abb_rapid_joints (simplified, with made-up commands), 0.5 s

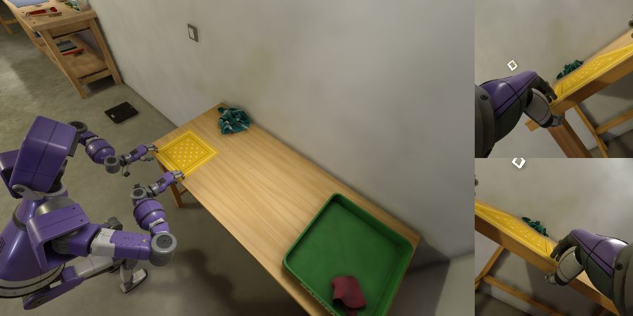R joints 101 52 -94 134 -15 -83 94, 550 -124 796, 64 0 -77, 77 0 64, 36, tips 15 23 124, 21 73 126, 4 73 126, -12 71 122. L joints 107 48 -100 133 -14 -86 97, 550 107 795, 64 0 -77, -77 1 -64, 37, tips 15 -22 124, 21 -74 126, 4 -75 126, -12 -71 122. Torso joints 248. Base. Camera 309 -758 1778, 46 41 -79, 70 -72 3
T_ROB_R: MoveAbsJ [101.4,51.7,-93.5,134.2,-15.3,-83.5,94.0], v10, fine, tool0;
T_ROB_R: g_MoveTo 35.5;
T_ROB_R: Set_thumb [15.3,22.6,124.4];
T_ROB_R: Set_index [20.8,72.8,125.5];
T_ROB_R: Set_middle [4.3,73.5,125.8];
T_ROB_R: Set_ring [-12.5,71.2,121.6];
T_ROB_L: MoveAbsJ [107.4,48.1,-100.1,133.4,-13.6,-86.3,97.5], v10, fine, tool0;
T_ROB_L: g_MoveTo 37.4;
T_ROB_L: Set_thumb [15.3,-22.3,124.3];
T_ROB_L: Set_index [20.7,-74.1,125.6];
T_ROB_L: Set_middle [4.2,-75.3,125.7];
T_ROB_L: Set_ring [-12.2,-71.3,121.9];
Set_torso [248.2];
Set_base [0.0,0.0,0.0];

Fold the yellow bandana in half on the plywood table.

T_ROB_R: MoveAbsJ [100.4,52.1,-93.9,135.2,-18.1,-84.3,94.3], v20, fine, tool0;
T_ROB_R: g_MoveTo 23.0;
T_ROB_R: Set_thumb [15.3,27.9,123.9];
T_ROB_R: Set_index [20.8,66.4,125.5];
T_ROB_R: Set_middle [4.3,66.5,125.0];
T_ROB_R: Set_ring [-12.5,64.2,121.6];
T_ROB_L: MoveAbsJ [106.5,48.2,-100.5,134.4,-16.5,-87.6,97.7], v20, fine, tool0;
T_ROB_L: g_MoveTo 22.0;
T_ROB_L: Set_thumb [15.4,-29.4,124.4];
T_ROB_L: Set_index [20.7,-63.9,125.4];
T_ROB_L: Set_middle [4.2,-65.9,125.1];
T_ROB_L: Set_ring [-12.2,-63.7,121.9];
Set_base [0.1,0.0,0.0];
